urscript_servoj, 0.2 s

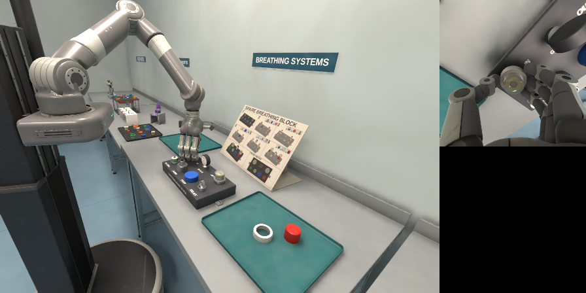R joints -58 53 -53 123 53 50 66, 484 82 77, -2 -3 -100, -51 -86 3, 51, tips 0 -37 176, 30 31 177, 0 37 178, -30 30 177. Torso joints 848. Base. Camera 355 -786 487, 26 88 -39, 96 -27 4
servoj([-1.0051, 0.9179, -0.9324, 2.1459, 0.9209, 0.8724, 1.1553])
rq_move(169)
set_thumb([0.000, -0.037, 0.176])
set_index([0.030, 0.031, 0.177])
set_middle([0.000, 0.037, 0.178])
set_ring([-0.030, 0.030, 0.177])
set_torso([0.848])
set_base([0.000, 0.000, 0.0000])

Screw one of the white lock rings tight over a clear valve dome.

servoj([-1.0484, 0.9933, -1.0086, 2.1377, 0.9661, 0.9837, 1.5326])
rq_move(194)
set_thumb([0.000, -0.030, 0.175])
set_middle([0.000, 0.031, 0.177])
set_base([0.000, 0.000, -0.0001])
